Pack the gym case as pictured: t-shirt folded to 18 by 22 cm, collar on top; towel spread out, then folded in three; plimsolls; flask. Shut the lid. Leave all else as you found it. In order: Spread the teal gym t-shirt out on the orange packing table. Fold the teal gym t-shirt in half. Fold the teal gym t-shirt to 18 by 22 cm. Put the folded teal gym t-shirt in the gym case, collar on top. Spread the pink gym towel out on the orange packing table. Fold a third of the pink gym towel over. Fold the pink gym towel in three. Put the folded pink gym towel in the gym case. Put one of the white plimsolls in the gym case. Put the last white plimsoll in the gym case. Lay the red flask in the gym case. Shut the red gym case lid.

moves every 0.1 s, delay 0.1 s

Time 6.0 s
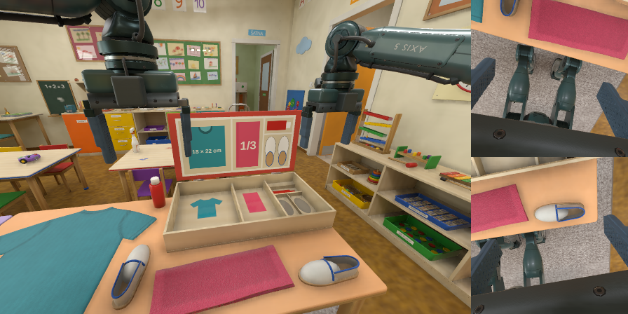C522 R557533349500600499597500523110e597500289 L465527315500600500597500523110e418487259 E486523

hold
E509505
E532516
E565532
E598549
E624562
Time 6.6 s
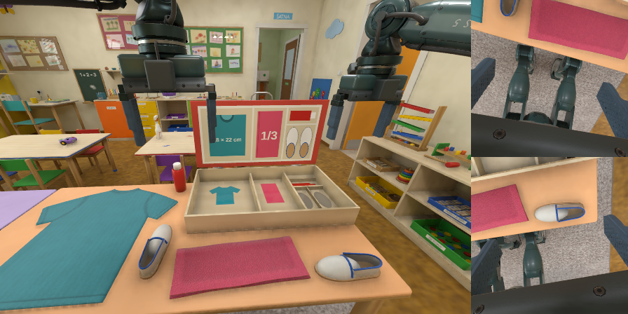C526 R577531339500600499600500507110e606498273 L480525320500600500600500507110e425485272 E496527

E638570
E638570
E624563
E598549
E562531
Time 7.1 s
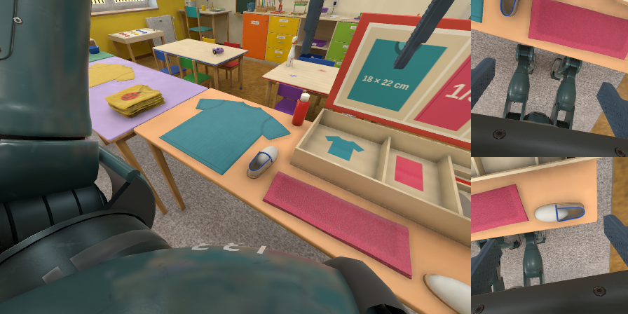C547 R632523266500600499581500441110e612490197 L547517315500600500581500441110e473476314 E536547

hold
hold
hold
hold
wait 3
B500501500
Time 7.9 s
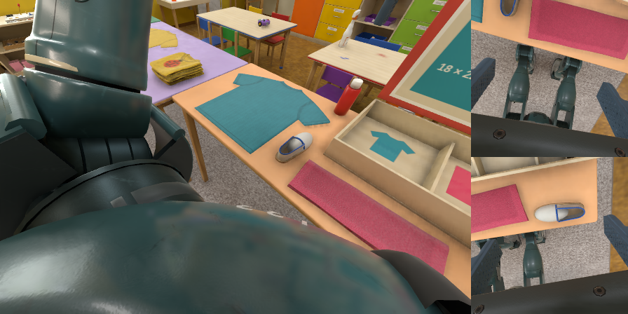C551 R636521247500600500571500429110e606488181 L560515308500600500571500429110e487475319 E545552

B501503500
B502507500
B502510499
B502513499
B503515499
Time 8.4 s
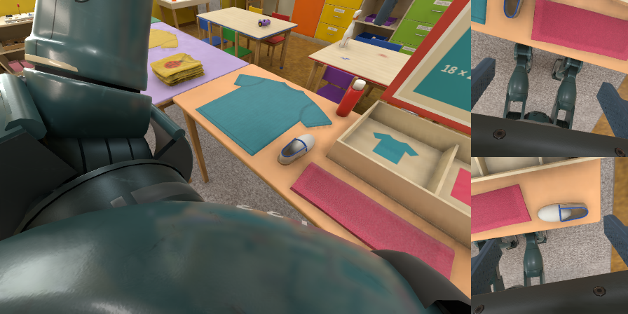C551 R636521247500600499571500429110e606488181 L560515308500600500571500429110e487475318 E545552

B504518499
B505521498
B505523498
B505525498
B506527499
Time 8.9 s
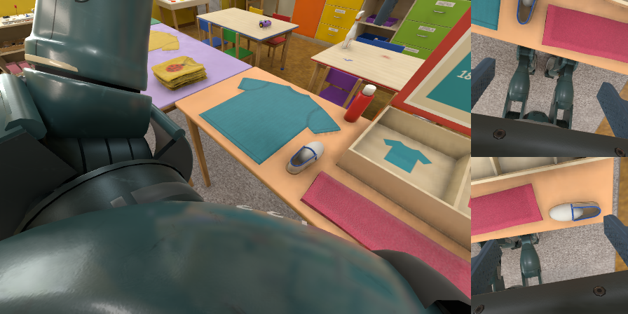C551 R636521247500600500571500429110e607488180 L560515308500600500571500429110e488475317 E545552

B506530498
B507532498
B507533498
B508535498
B508536497
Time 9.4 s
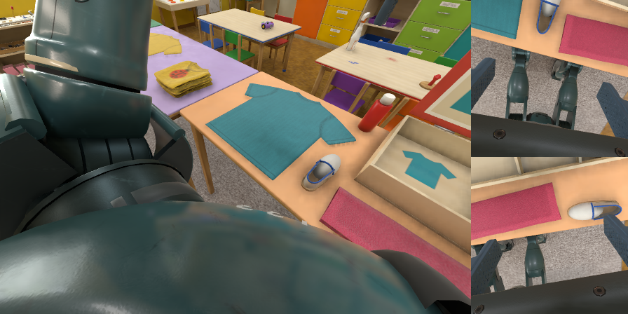C551 R636521247500600500571500429110e607488180 L560515308500600500571500429110e488475317 E545552

B508537497
B508538498
B508539498
B508539497
B508540497
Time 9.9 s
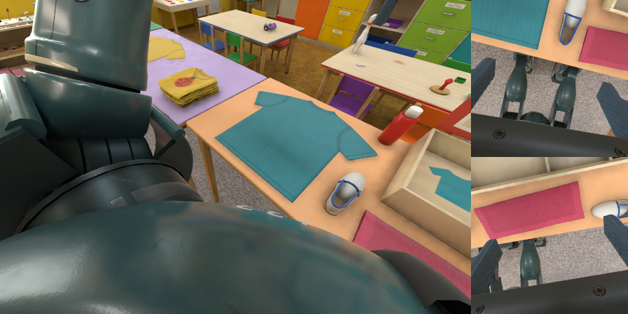C551 R636521247500600499571500429110e607488180 L560515308500600500571500429110e488475317 E545552

B509540497
B509539497
B509539497
B508539498
B508537498
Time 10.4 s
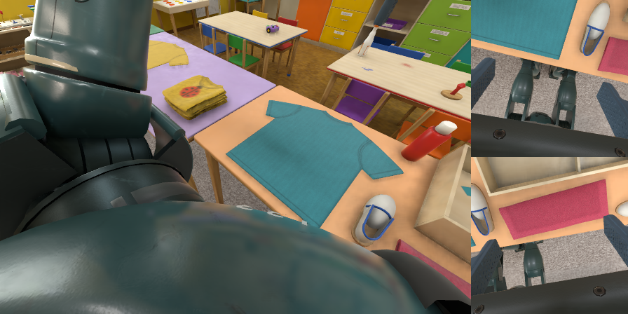C551 R636521247500600500571500429110e607488180 L560515308500600500571500429110e488475317 E545552

B508536498
B507535497
B507534497
B507532498
B507530498
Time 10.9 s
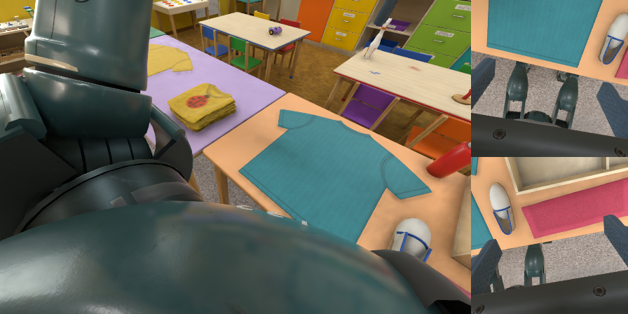C551 R636521247500600500571500429110e607488180 L560515308500600500571500429110e488475317 E545552

B506528498
B505526498
B505524499
B504521499
B504518499
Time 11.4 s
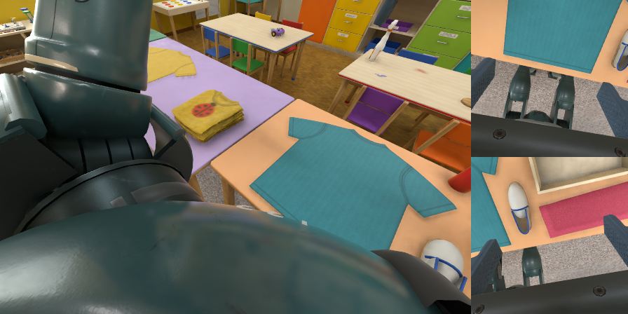C551 R636521247500600499571500429110e607488180 L560515308500600500571500429110e488475317 E545552

B503516499
B503513499
B502510499
B502507499
B501504500
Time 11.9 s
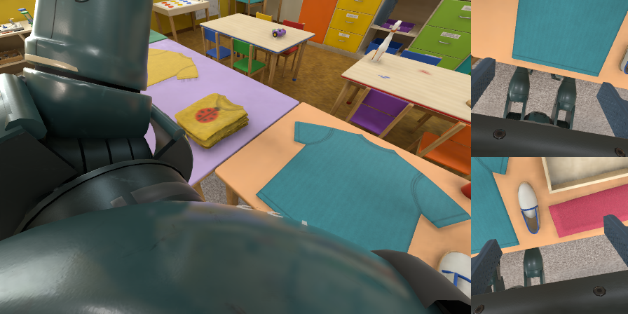C551 R636521247500600499571500429110e606488181 L560515308500600500571500429110e487475318 E545552

hold
hold
hold
hold
hold
E489498
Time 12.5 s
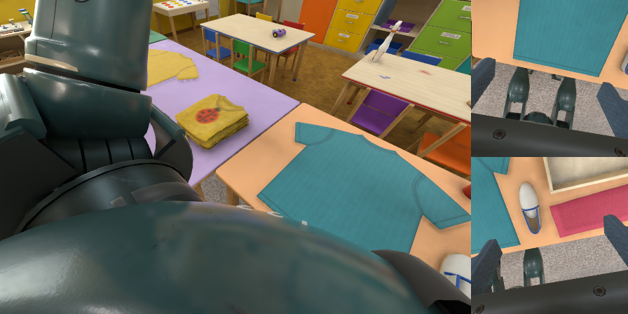C551 R636521247500600499571500429110e606488181 L560515308500600500571500429110e487475319 E545552

E464495
E430490
E398485
E378482
E373481
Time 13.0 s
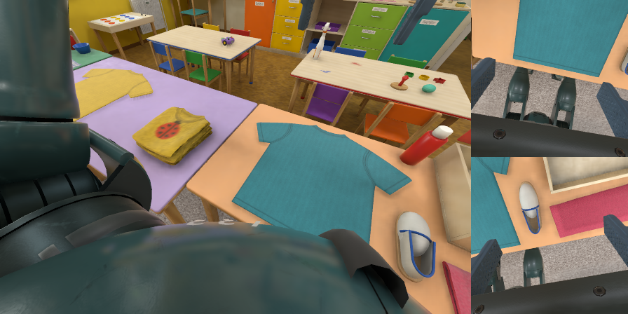C549 R625522286500600499589500454110e616489215 L533516321500600500589500454110e461476309 E527549

E385483
E411487
E447493
hold
hold
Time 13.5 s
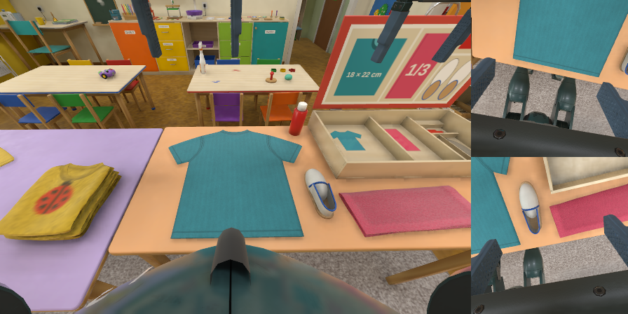C544 R582524338500600499600500503110e608490272 L484518324500600500600500503110e427477279 E498545

hold
hold
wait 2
R499501501 L502502499
R498502502 L505503498
R497502503 L507505497
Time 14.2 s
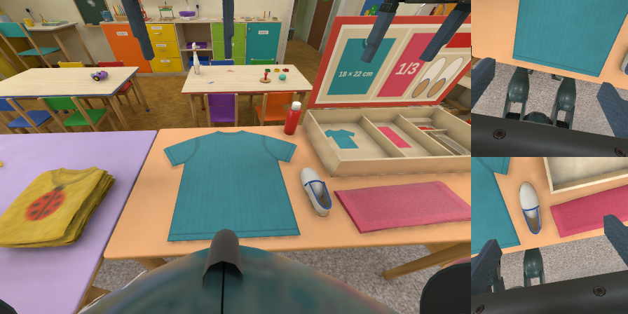C544 R579524340500600499600500505110e607491274 L483518324500600500600500505110e426477277 E497545

R497503504501500500496 L508506496500500500496
R497504504 L510507495
R496505505501500500493 L512508495500500500493
R494506506 L514510494
R493507507501500500500 L516512493500500500496
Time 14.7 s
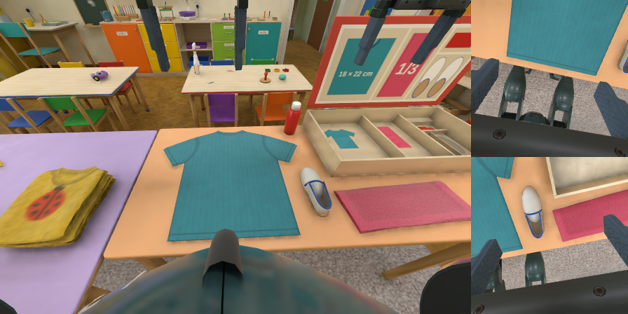C544 R577526342500600501600500505110e607491275 L489522321500600500600500505103e428477278 E497545

R492508509502500500500 L519515491
R492510510502500500490e500508509 L522517490500500500494e513499502
R491513511502500500500 L525519489e516499502
R491516512502500501493 L527522488500500500494e517500503
R489517513502500500500 L528524487e519501505
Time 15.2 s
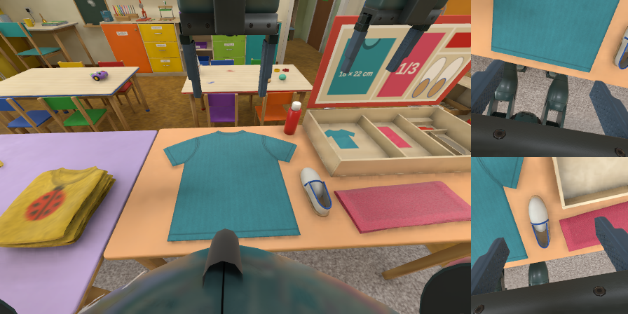C544 R573532348500600504600500505089e605493279 L500531316500600500600500505089e434477279 E497545

R488519514502500500493 L529526486500500499493e521502505
R488521515503500500500 L530528486
R488524515503500500492e499515513 L530530485500500500492
R488526515503500501500 L529532486
R489528515503500501492 L527533487499500500493
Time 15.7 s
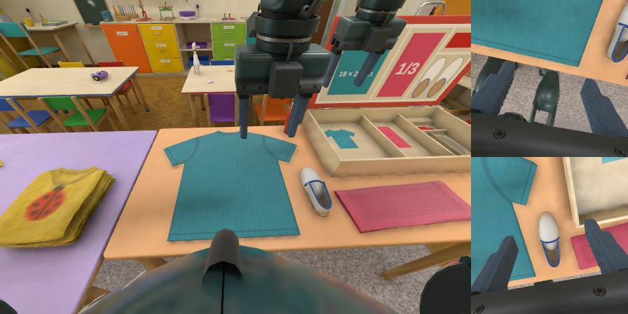C544 R567543355500600508600500505072e603497285 L516546308500600500600500505072e446478282 E497545

R488529515504500500500 L525534486
R489530514503500500494 L522534487500500499493e523507503
R490531513502500500500 L518534488
R491531512502500500496 L515533490500500500497
R492531511 L513532491
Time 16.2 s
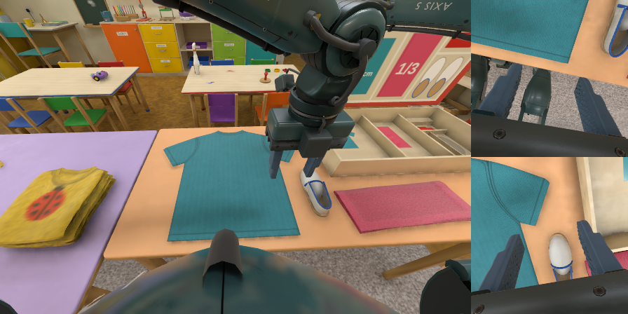C544 R561560363500599513600500504054e601504291 L528565301500600500600500505055e459483285 E497545

R493532510501500500497 L512531492500500500496
R494532509 L510530492
R494532508500500500497e493510509 L509528493
R495531507 L508526494e510515508
R496528506 L506524495500500499495e506519512
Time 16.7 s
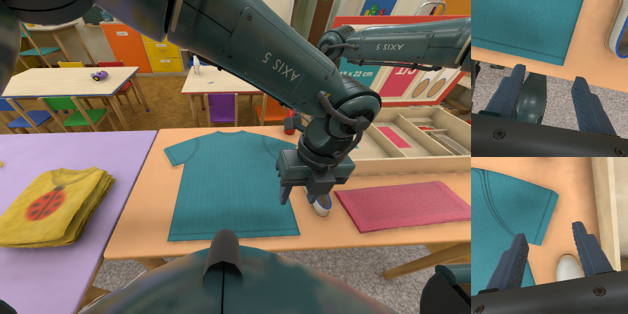C544 R557577368500599514600500504048e598510297 L534581297500600500600500505051e469490287 E497545

R497525505 L505521495e503519512
R497523504501499500496 L504518496e502518511
R497521503 L503516497e502516509
R498518503500500500500 L502514498e502513507
R499514503 L501511498e502511506
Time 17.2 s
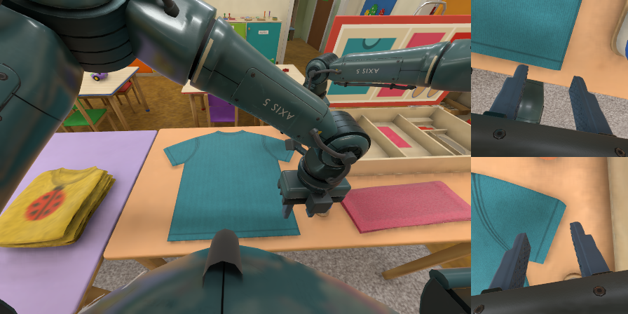C544 R555590370500599514600500505044e595516301 L537592295500600499600500505046e471500293 E497545

R499512502 L500509499500500500497e501510505
R499510501 L500508499e500509505
R499508501 L500506499e500509505
R500506501 L500505499e499509505
R500506500 L500504500e499508504
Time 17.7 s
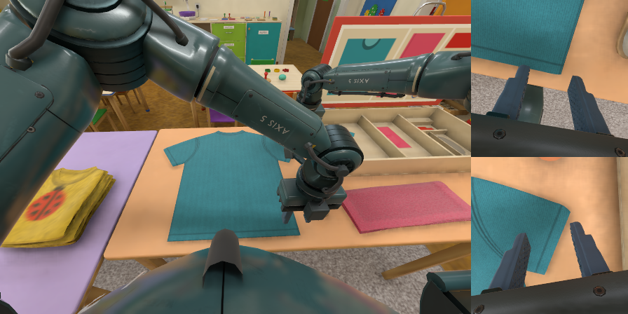C544 R555596371500599514600500505044e593519303 L537596294500600499600500505043e471505296 E497545

Le499504502
L501500500
hold
L500500500
R500500501
R500502501 L499502500e499504502
R499504500 L499504500e498507504
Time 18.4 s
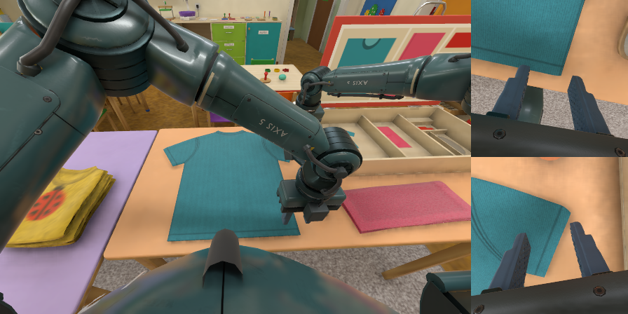C544 R555597372500599514600500505044e593520303 L537597294500600499600500505043e471507297 E497545

R498507500 L499507499e498510505
R498510501 L499510499e499511505
R498513501500500501500 L498513499e498516507
R498514501 L497515500501500500500e497517507
R497513501 L498514499e499514505
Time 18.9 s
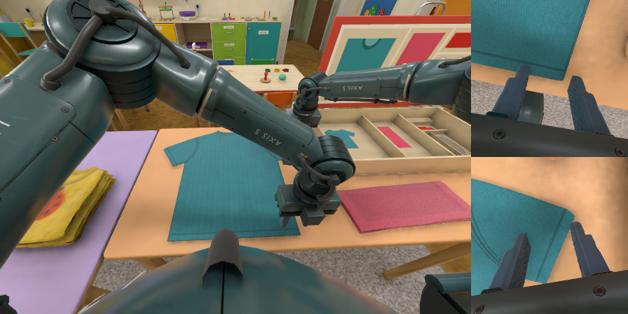C544 R554602372499599514600500505044e592522304 L536602294500600500600500505043e470513300 E497545

R497512501 L498512499e501511503
R499508501 L499508499e501508502
R500505501 L499505500e499507502
Re501505500 Le499505502
R499500500 L500501500
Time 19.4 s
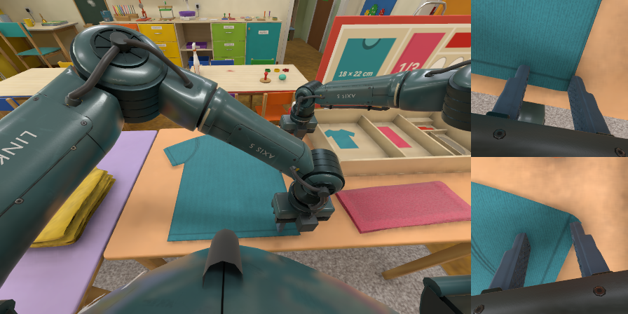C544 R553607372499599514600500505044e591525305 L535607294500600500600500505043e469518302 E497545

hold
hold
R500500500
R500501500 L500501500
R500503500 L500502500
R500504500 L500503500
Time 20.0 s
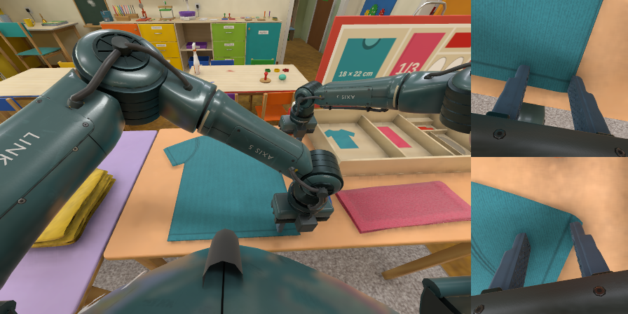C544 R553607372499599514600500505044e591526305 L535608294500600500600500505043e469519302 E497545

R500504501 L500503500
R500503501 L500503500
R500503500500500500497 L500503500
R500504500 L500503500
R500505500 L500503500
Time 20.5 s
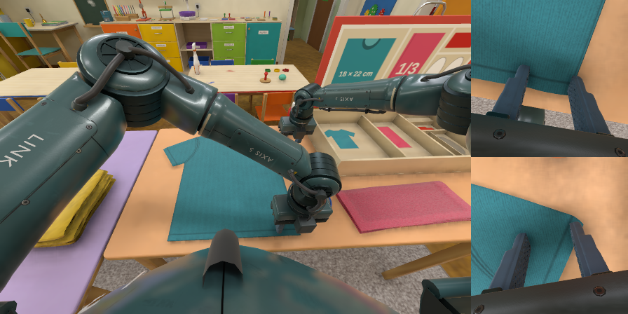C544 R553609373499599514600500505041e591527306 L535609294500600500600500505043e469520302 E497545

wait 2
R500504500 L500503500
R500504500499500500495 L500503500500500500494
R499504500 L499503500
R497504500500500500490 L498503500500500500494
R497504500 L497503500
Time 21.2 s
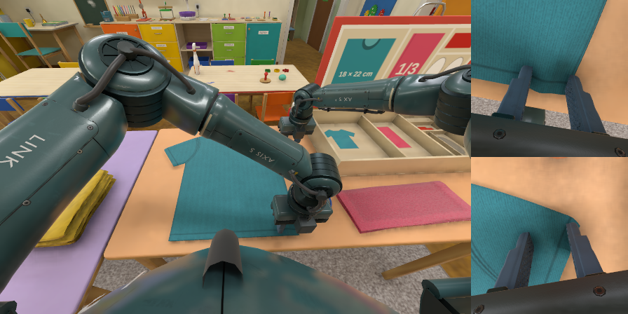C544 R553609373499599514600500505037e591527306 L535609294500600501600500505037e470520302 E497545

R497504500500499501495 L497503500500500500495
R497504499 L496503500
R497504499499500500494 L497503500500500500494
R497504499 L496503500
R497504500500500500495 L497503500499500500495
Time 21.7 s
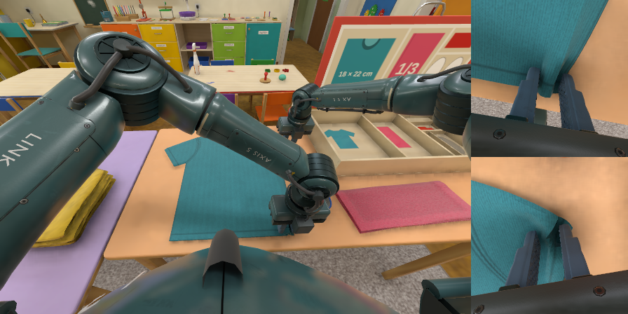C544 R551609373499599514600500505020e590527306 L534609294499600501600501505021e469520303 E497545

R497504499 L496503500
R497504499500500501495 L496503500500500500494
R497505499 L496503500
R497504500499500500497 L497503500500500500497
R497504500 L496503500
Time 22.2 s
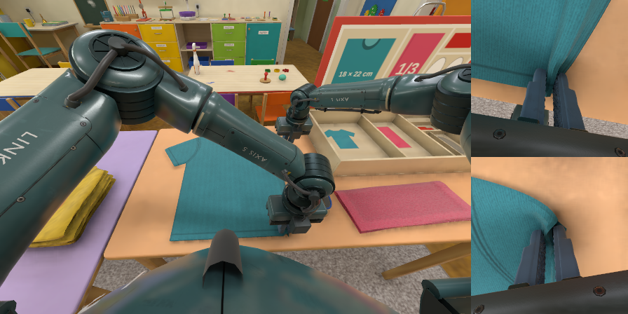C544 R550609373499599514600501505011e590527307 L533609294500600501600500505010e467519303 E497545

R497504500500500500495 L496503500
R497504499 L496503500
R497505499 L496503500
L496503500500500500495
R498504499
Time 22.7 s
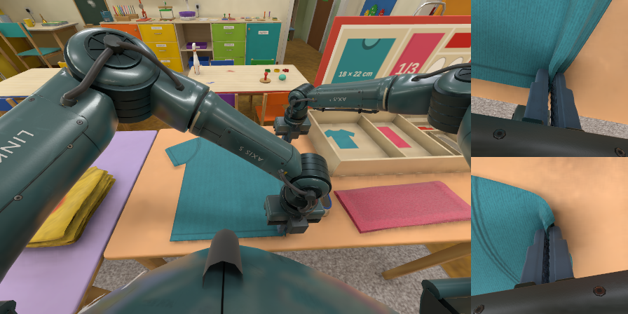C544 R549609373499599514600500505003e588527307 L531609294500600501600500505005e466519303 E497545

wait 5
R500503500
R500501500 L499502500
R499499500500500499500 L499501500500500500500
R499497500 L499500500500500499500
R499495500500500498500 L499499500500500498500
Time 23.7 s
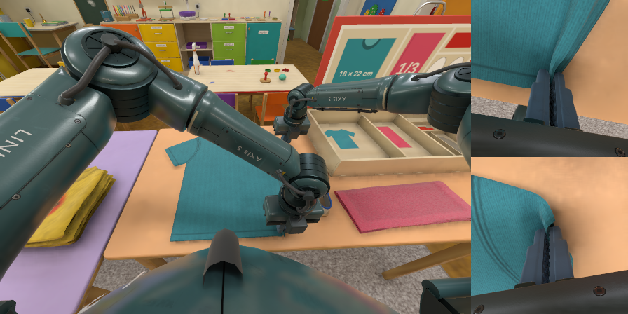C544 R548608373499599514600500505003e588527307 L531609294500600501600500505003e465518303 E497545

R499493500500500498500 L499498500
R498492500500500498500 L499497500499500498500
R498491500500500498500 L499497500499500498500
R497489500501500497500 L499496500500500497500
R496487500501500497500 L499495500500500497500
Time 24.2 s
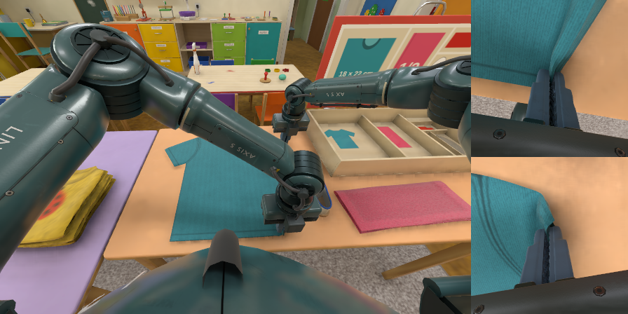C544 R547605373503599514600496505003e587524307 L531608294504600500600496505003e463518304 E497545

R493486500501499496500 L499495499500500496500
R490485500501499496500 L499495499500500495500
R488485499501500496500 L497494500500500495500
R484484499501500495500 L497494500500500495500
R480484499501500494500 L496494500501500494500
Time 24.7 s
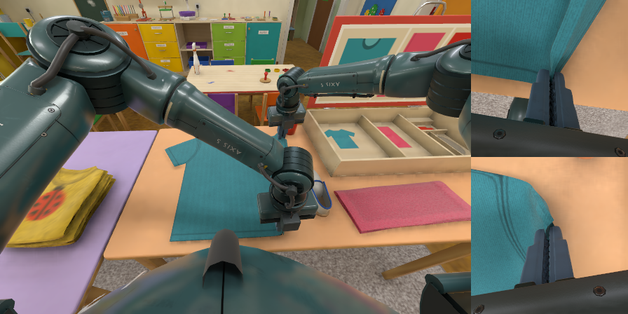C544 R543597372510598516599489505003e583520307 L530605293512599500599488505003e457516304 E497545

R477485499501500494500 L495494500501500494500
R474486499501500494500 L494495500500500493500
R471489499502500494500 L494496500500500493500
R468492498502500494500 L493497500500500493500
R467495498502500494500e464497502 L493498499500500493500
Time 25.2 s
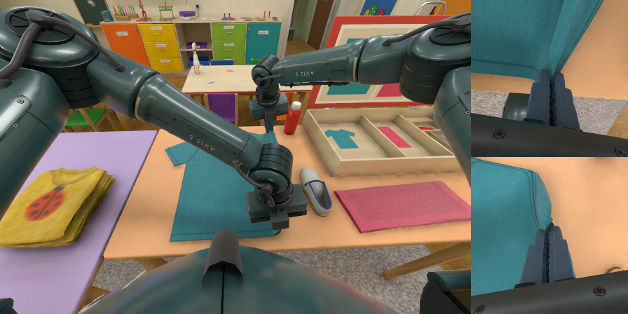C544 R530589372520596518597478505003e569516310 L527602293523597501597477505003e449514305 E497545

R466499498501499493500 L493499499500500493500
R466502498501499493500 L493500500501500493500
R468505498502499494500 L493501500501500493500
R470507499502500494500 L494501499500500493500
R473510499502500494500 L495502499500500493500
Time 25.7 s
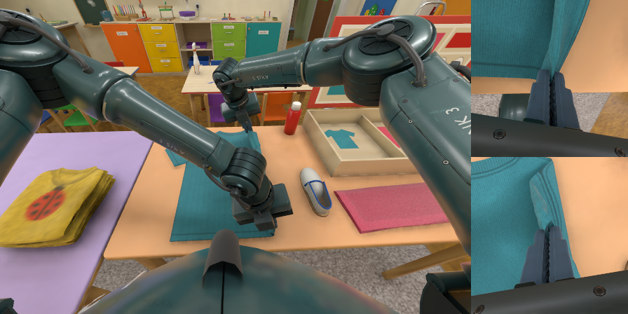C544 R512589371532592521594467505003e549518311 L523601293536593502593464505003e439515305 E497545

R476513499502499494500e470522497 L495503500500500493500
R480514499502499495500e474526497 L495504500500500494500e487504500
R483514499501500495500e474526496 L496504500500500494500
R486514499501500495500e477523493 L498504500500500495500
R489514499501499495500e480521493 L498504499500500495500
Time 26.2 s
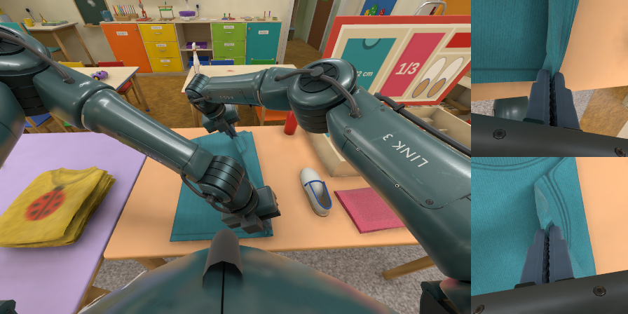C544 R500595370541588524590457504003e532529309 L521603293547588502588453505003e431518305 E497545

R493512500501499496500e485518494 L499503499501500496500
R495512500501499497500e486517494 L498503500501500496500
R496511500501500497500 L499503500500500497500
R497509500501500497500 L500503500500500497500
R498507500 L500502500500500497500
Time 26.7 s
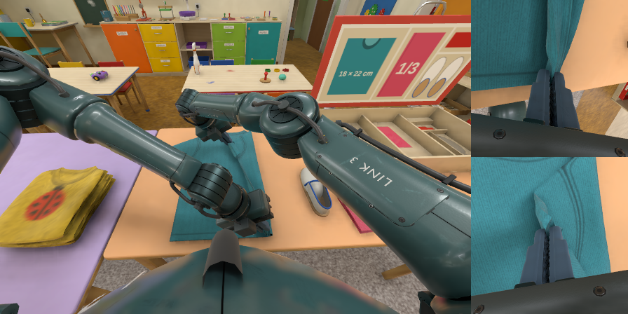C544 R496602370547585525587451505003e523539305 L520605293553585503585447504003e426523305 E497545

R499506500501499498500 L499502500
R499505500e496510498 L500502500500500499500
R499504500500500499500e497515497 L500502500500500499500
R500504500500500499500e498514497 L500501501500500499500
R501504500e500513499 L500501500500500499500
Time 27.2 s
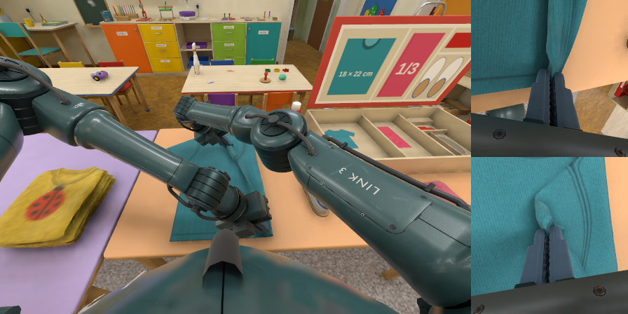C544 R495605370549583526585448505003e520545303 L520606293556583503583444504003e424526305 E497545

Re500509499
hold
hold
L500500500
hold
